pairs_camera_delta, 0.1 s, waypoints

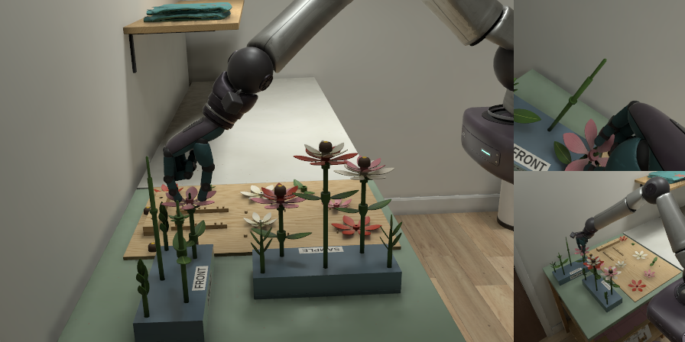R -117 40 994, 3 96 26, -100 3 0, 15, tips 15 26 125, 15 66 126, 7 44 69, -10 41 61, -22 40 55. Base. Camera 532, -4 -94 -33

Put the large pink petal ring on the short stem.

position x=+0 y=+5 z=+2 rotation rx=+0.4 ry=+0.1 rz=-0.1 grip=-15 thumb thumb_x=+1 thumb_y=+9 thumb_z=-2 index index_x=+1 index_y=-9 index_z=-2 middle middle_x=+0 middle_y=+0 middle_z=+0 ring ring_x=+0 ring_y=-1 ring_z=+1 little little_x=+0 little_y=+0 little_z=+0 | base forward=-1 left=+0 turn_left=+0.0
